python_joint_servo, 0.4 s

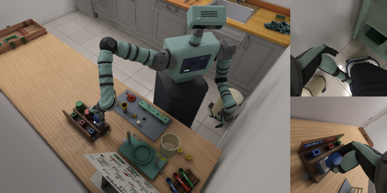R joints 38 125 -70 109 -124 89 -72, 207 -651 1007, 0 0 -100, -60 -80 0, 36, tips 13 14 104, 18 64 105, 3 62 105. L joints 2 15 -17 111 63 -123 99, 308 154 755, -48 -43 -77, -69 -35 63, 81, tips 13 10 103, 18 -89 104, 3 -90 105. Torso joints 285. Base. Camera 813 -553 1896, -60 19 -78, 28 96 2
right.servo_j([0.661, 2.178, -1.229, 1.909, -2.165, 1.557, -1.262])
right.gripper.move(0.036)
right.move_thumb(0.013, 0.014, 0.104)
right.move_index(0.018, 0.064, 0.105)
right.move_middle(0.003, 0.062, 0.105)
left.servo_j([0.041, 0.263, -0.302, 1.945, 1.096, -2.141, 1.730])
left.gripper.move(0.081)
left.move_thumb(0.013, 0.010, 0.103)
left.move_index(0.018, -0.089, 0.104)
left.move_middle(0.003, -0.090, 0.105)
torso.move(0.285)
base.move(0.000, 0.000, 0.000)

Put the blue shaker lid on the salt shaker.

right.servo_j([0.650, 2.153, -1.247, 1.906, -2.176, 1.527, -1.229])
right.gripper.move(0.022)
right.move_thumb(0.014, 0.033, 0.101)
right.move_index(0.017, 0.050, 0.102)
right.move_middle(0.004, 0.055, 0.104)
left.move_middle(0.003, -0.089, 0.105)
